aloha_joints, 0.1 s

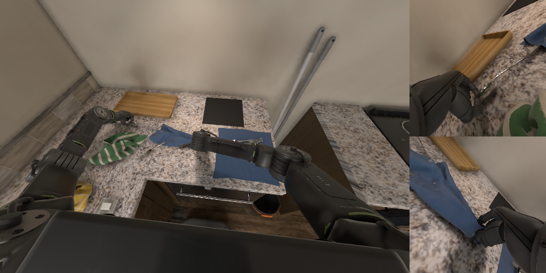R joints 54 8 -87 86 17 -74 78, 501 78 940, 1 0 -100, 99 12 1, 0, tips 13 49 98, 22 46 105, 3 40 103, -10 41 102, -23 42 92. L joints 38 46 -29 46 80 -44 -41, 603 486 939, 8 -2 -100, -97 21 -8, 0, tips 11 -34 90, 16 -44 91, 6 -38 53, -8 -36 47, -18 -35 43. Torso joints 881. Base. Head 6 54. Camera 127 10 1541, 58 6 -81, 10 -100 0
[0.667, 0.803, -0.498, 0.798, 1.396, -0.772, -0.720, 0.00, 0.011, -0.034, 0.090, 0.016, -0.044, 0.091, 0.006, -0.038, 0.053, -0.008, -0.036, 0.047, -0.018, -0.035, 0.043, 0.935, 0.144, -1.517, 1.493, 0.305, -1.296, 1.355, 0.00, 0.013, 0.049, 0.098, 0.022, 0.046, 0.105, 0.003, 0.040, 0.103, -0.010, 0.041, 0.102, -0.023, 0.042, 0.092, 0.881, 0.000, 0.000, 0.000, 0.100, 0.948]

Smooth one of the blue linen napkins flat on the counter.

[0.666, 0.803, -0.498, 0.799, 1.397, -0.772, -0.720, 0.00, 0.016, -0.050, 0.079, 0.020, -0.028, 0.078, 0.006, -0.038, 0.053, -0.009, -0.036, 0.046, -0.018, -0.035, 0.043, 0.935, 0.144, -1.517, 1.493, 0.305, -1.296, 1.355, 0.00, 0.017, 0.061, 0.089, 0.017, 0.031, 0.098, 0.004, 0.038, 0.101, -0.010, 0.041, 0.102, -0.023, 0.043, 0.092, 0.881, 0.000, 0.000, 0.000, 0.100, 0.948]
